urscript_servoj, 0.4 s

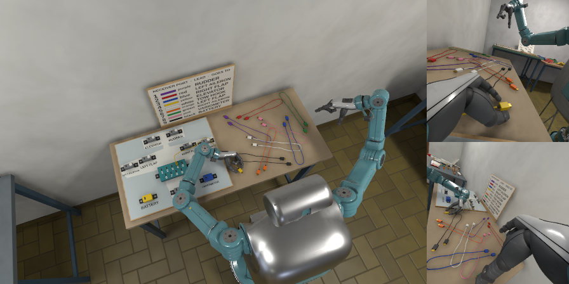R joints 66 60 -1 89 100 -106 -11, 471 -389 250, -4 30 -95, 75 63 17, 72, tips 15 -12 123, 16 105 124, 6 44 74. L joints 72 30 -68 73 126 -78 -19, 445 57 13, -77 -28 -57, -35 94 0, 15, tips 15 -26 124, 15 -68 125, 7 -44 74. Torso joints 227. Base. Camera 23 318 1356, 41 -13 -90, -33 -94 -2
servoj([1.1501, 1.0423, -0.0161, 1.5609, 1.7485, -1.8471, -0.1969]) # right
rq_move(64) # right
set_thumb([0.015, -0.012, 0.123]) # right
set_index([0.016, 0.105, 0.124]) # right
set_middle([0.006, 0.044, 0.074]) # right
servoj([1.2484, 0.5218, -1.1936, 1.2793, 2.2053, -1.3698, -0.3364]) # left
rq_move(214) # left
set_thumb([0.015, -0.026, 0.124]) # left
set_index([0.015, -0.068, 0.125]) # left
set_middle([0.007, -0.044, 0.074]) # left
set_torso([0.227])
set_base([0.000, 0.000, 0.0000])

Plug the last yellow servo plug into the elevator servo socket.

servoj([1.1514, 1.0418, -0.0173, 1.5598, 1.7478, -1.8471, -0.1973]) # right
set_index([0.016, 0.106, 0.124]) # right
servoj([1.2396, 0.5186, -1.1942, 1.2728, 2.2014, -1.3681, -0.3463]) # left
rq_move(240) # left
set_thumb([0.016, -0.035, 0.122]) # left
set_index([0.016, -0.060, 0.123]) # left
set_middle([0.007, -0.044, 0.072]) # left
